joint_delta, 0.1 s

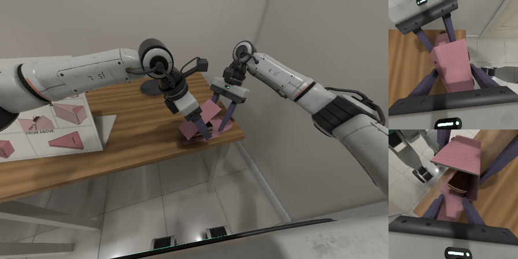R joints 74 31 -63 70 -84 103 -88, 503 -148 18, -26 34 -90, 80 61 0, 60. L joints 93 17 -87 93 -86 69 4, 461 -78 62, 9 -40 -91, -95 -30 4, 102. Torso joints 236. Base. Head -9 49. Camera 146 -11 402, 66 -10 -75, -15 -99 0

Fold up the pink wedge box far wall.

R490501496502493489497501 L518476486496490525492506 B500500500 E501500
